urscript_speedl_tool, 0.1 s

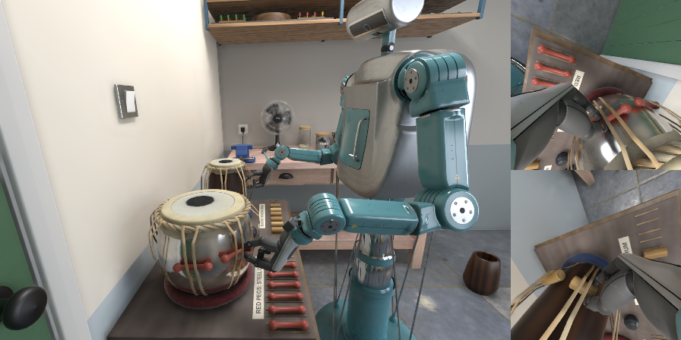R -52 380 1116, -90 16 -41, 11 98 13, 10, tips 15 29 124, 15 63 125, 7 45 63. L -32 359 537, -89 11 44, -5 -99 14, 1, tips 16 -35 125, 16 -58 126, 7 -45 63. Base. Camera 526, -1 27 96, 100 3 0

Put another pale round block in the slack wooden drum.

speedl(in_tool([0.002, 0.018, -0.003, 0.00, 0.00, 0.00]), a=5) # right
rq_move(255) # right
set_thumb([0.000, 0.000, 0.000]) # right
set_index([0.000, 0.000, 0.000]) # right
set_middle([0.000, 0.000, 0.000]) # right
speedl(in_tool([-0.003, -0.016, 0.001, 0.00, 0.00, 0.00]), a=5) # left
rq_move(255) # left
set_thumb([0.000, 0.000, 0.000]) # left
set_index([0.000, 0.000, 0.000]) # left
set_middle([0.000, 0.000, 0.000]) # left
set_base([0.000, 0.000, 0.00])
